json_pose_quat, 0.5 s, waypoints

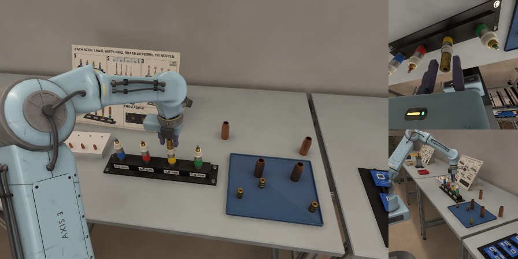R 574 -67 145, 1 -1 -100, -21 -98 1, 30. Base. Camera 48 -173 717, 71 6 -70, 6 -100 -3
{"arm": {"position": [0.574, -0.067, 0.145], "rotation": [0.004, 0.995, -0.104, 0.004], "gripper": 0.030}, "base": [0.000, 0.000, 0.000]}

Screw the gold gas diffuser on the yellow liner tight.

{"arm": {"position": [0.589, -0.063, 0.145], "rotation": [0.000, 0.898, 0.439, 0.000]}}
